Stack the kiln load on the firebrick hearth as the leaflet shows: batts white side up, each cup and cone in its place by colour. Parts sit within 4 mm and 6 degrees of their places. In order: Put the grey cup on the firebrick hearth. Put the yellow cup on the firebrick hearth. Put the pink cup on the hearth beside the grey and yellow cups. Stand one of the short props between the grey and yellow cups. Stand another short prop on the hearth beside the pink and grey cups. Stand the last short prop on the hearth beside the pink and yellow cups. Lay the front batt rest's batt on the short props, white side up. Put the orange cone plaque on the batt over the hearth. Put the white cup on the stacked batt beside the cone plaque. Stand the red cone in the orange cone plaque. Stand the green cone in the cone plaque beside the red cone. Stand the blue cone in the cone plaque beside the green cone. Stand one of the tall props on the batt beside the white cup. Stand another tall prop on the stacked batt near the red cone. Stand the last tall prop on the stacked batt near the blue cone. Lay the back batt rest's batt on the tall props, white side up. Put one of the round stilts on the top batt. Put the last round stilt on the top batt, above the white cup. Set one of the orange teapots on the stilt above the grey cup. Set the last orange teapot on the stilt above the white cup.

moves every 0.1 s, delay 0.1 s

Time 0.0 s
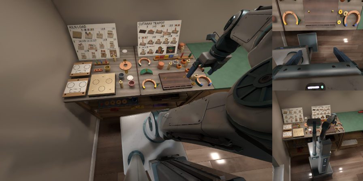C559 R587593333500600500599500517110e543517260

hold
B505500496
B517500487
B531499478
B536499474
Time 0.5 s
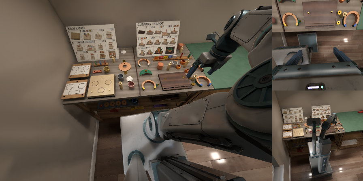C559 R587592333500600500599500517110e543517259

B528499479
B513500491
hold
hold
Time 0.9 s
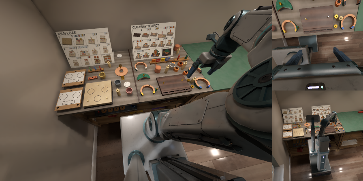C559 R587593333500600500599500517110e543517260

hold
hold
hold
R498500501500500500492
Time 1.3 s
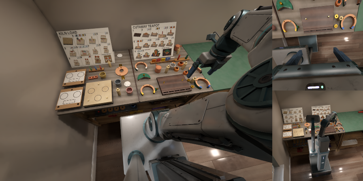C559 R587593333500600500599500517110e543517260

R485499505500499500500
R470499509500497500488
R456506512500496500500
R448514515500495500486
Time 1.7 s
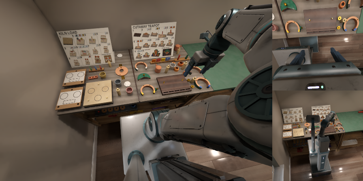C559 R581592335500600500598500519090e543518258

R444519517500494500500
R443520517500494501500
R443522517500493501500
R443523517500492501500
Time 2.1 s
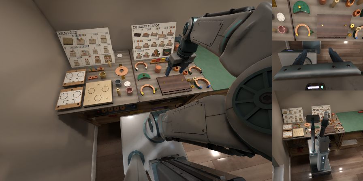C559 R555601343500600500596500528076e542517260

R443523517500492501500
R444522517500492501500
R444523517501492501500
R444523517501492501500
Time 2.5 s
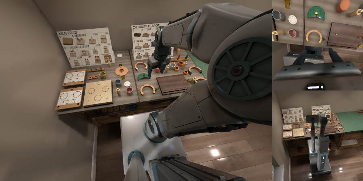C559 R532610350500600499592500539076e540516270

R444523516500492501500
R444523517500492501500
R444523518500492501500
R444523517500492501500
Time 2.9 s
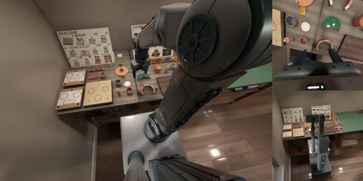C559 R508620357500600500587500550076e533516285

R444524517501492500500
R444525517501493500500
R445526517500494501500
R448526517500494501500
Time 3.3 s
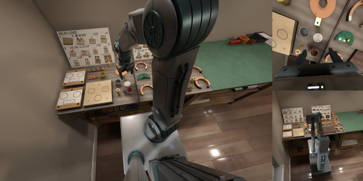C559 R485630364501600500581499559076e521520301

R457525514501495501500
R467522511501497501500
R481515507
R492509504
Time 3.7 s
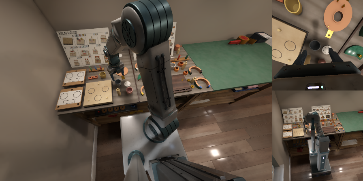C559 R468640369500600500577500563076e510527314

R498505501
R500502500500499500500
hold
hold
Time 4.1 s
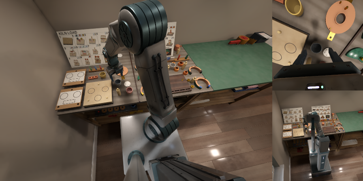C559 R467641370500600500577500564076e507528316

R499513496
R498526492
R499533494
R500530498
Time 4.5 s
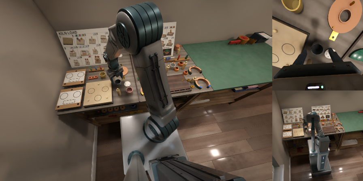C559 R466649368500600500577500564076e506530318

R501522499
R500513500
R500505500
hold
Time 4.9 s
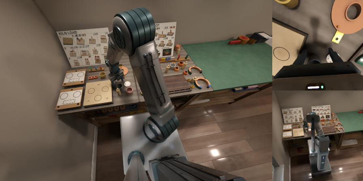C559 R466657368500600500577500564076e502533322

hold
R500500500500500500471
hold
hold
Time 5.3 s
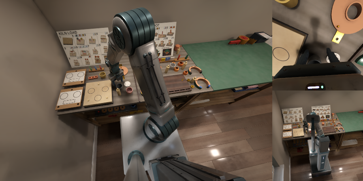C559 R466657367500600500577500564049e502534322

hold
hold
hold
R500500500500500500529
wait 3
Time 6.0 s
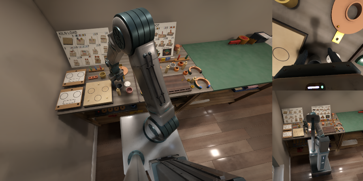C559 R466657368500600500577500564076e502534322

R500496500
R500489500
R500483500
R500482500
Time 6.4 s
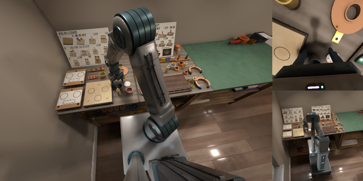C559 R466655367500600500577500564076e503533321

R500486500
R500493500
hold
hold
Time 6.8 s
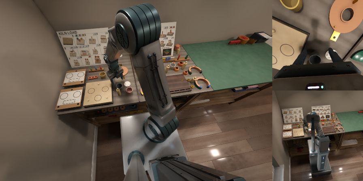C559 R466649367500600500577500564076e505530319

hold
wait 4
R504492492
R507485483
R509489477
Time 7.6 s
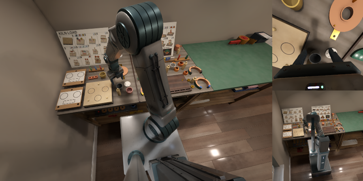C559 R467648366500600500577500564076e506530317

R509499477500500499500
R506505484500500499500
R503506491
R502505497
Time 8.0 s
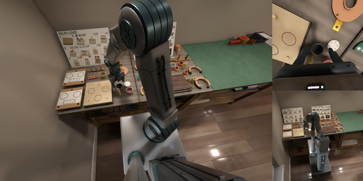C559 R470647357501600500577499564076e509526311

hold
R500500500
hold
hold
R500513500
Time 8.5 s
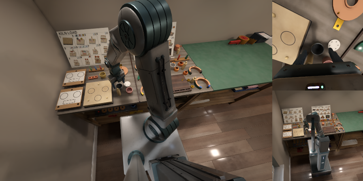C559 R470648357501600500577499564076e508526311

R500525500
R500524500
R500514500
R501506499
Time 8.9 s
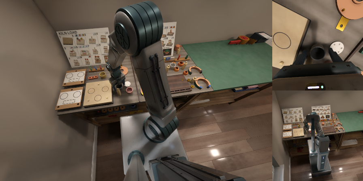C559 R470656357501600500577499564076e505529315

hold
hold
R500500500500500500471
hold
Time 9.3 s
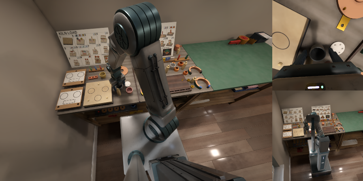C559 R470657357501600500577499564076e504529316

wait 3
R500500500500500500495
hold
hold
R500488500
R498475501
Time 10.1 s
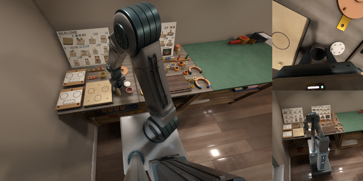C559 R470657357501600500577499564051e504530316

R490463502
R477459503
R459466498
R446478491
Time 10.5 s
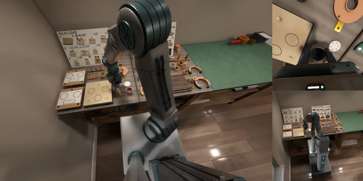C559 R467646357501600500577499564051e508526310

R438492486
R437500484
R437505482e463518501
R439508482e463520500
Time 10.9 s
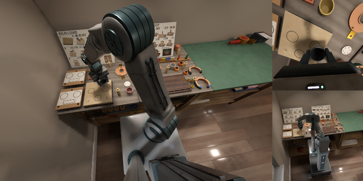C559 R441638353502600500577499564051e498529310

R448511484e467520501
R461513488e474518502
R477511494e483512501
R490508497500499501500
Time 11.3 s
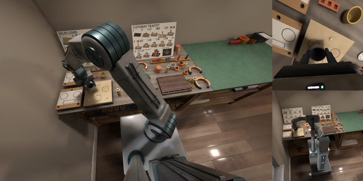C559 R421641347502600500577499564051e484538310

R498504500
R500502500
hold
hold
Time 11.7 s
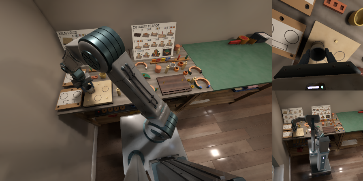C559 R416644345501600500576499565051e481540311

hold
R500504501
R500508502
R500507502
R500504500
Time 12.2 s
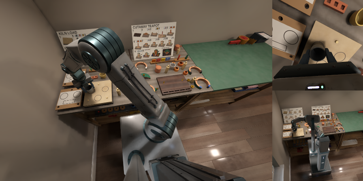C559 R416646346501600500576499565051e480541311

R500502500
R500501500500500500510
R500501500
hold
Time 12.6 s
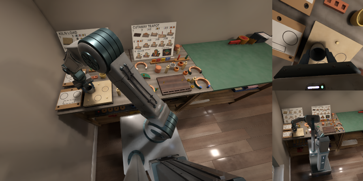C559 R416647346501600500576499565060e480541312

hold
hold
hold
R500493500
R500485500
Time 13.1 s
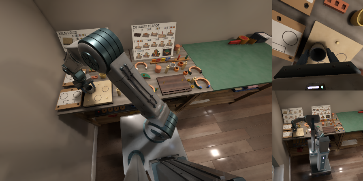C559 R416647346501600500576499565061e480541312

R500478500
R501476502
R504475513
R509478527500500500506
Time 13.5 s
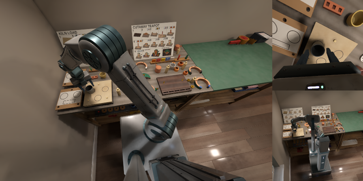C559 R416639346501600500576499565061e483538310

R514489541
R516500549500500500515
R517508552
R517512552
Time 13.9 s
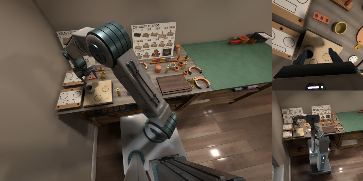C559 R421634361501600500576499565076e486539316

R517517550
R516520546
R512522534
R508521521
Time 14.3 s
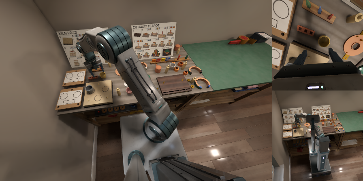C559 R428641382501600500576499565076e486547328

R503515510
R501509504
R500504501
hold
